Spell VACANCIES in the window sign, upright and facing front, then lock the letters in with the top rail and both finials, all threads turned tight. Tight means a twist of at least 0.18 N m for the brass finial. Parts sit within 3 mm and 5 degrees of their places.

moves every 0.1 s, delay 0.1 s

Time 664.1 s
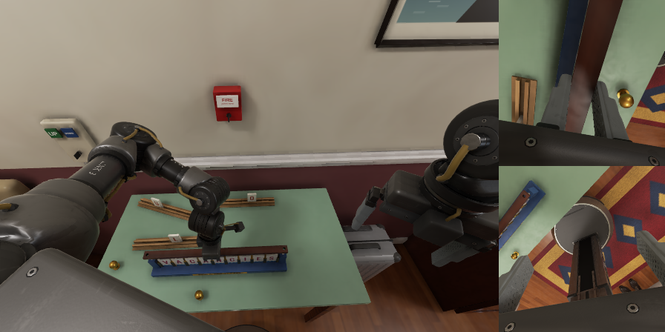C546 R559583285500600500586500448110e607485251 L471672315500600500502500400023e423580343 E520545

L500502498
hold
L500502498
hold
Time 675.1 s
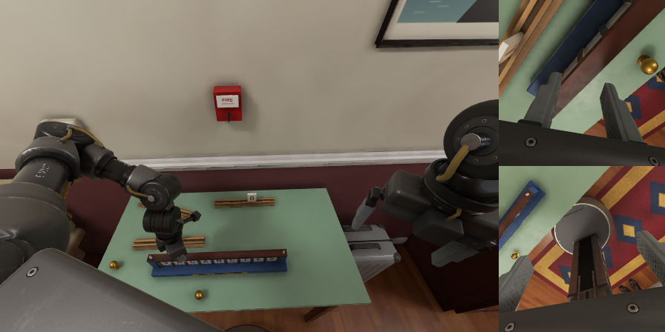C546 R559583285500600500586500448110e607485251 L438671315497600498550500414042e388573332 E520545

L454502498501481499503e457486466
L453502498500480500500
L454502498501480500500
L455502498501480499500
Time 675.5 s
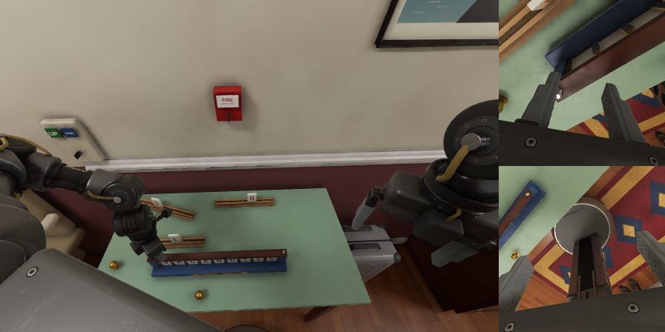C546 R559583285500600500586500448110e607486251 L420672315498600498572500430045e368568317 E520545

L454502498501480499500
L454502498501480499500
L453502498501480500500
L454502498501481500500
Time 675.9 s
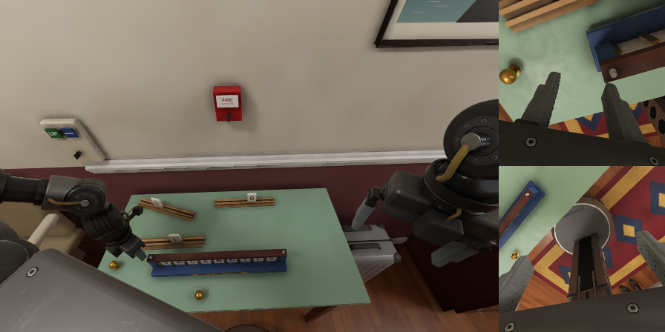C546 R559583285500600500586500448110e607486251 L402672315500600499588500453045e355562300 E520545

L454503499501480500500
L454506498501480500500
L456513498501481500500
L459524498501482500500
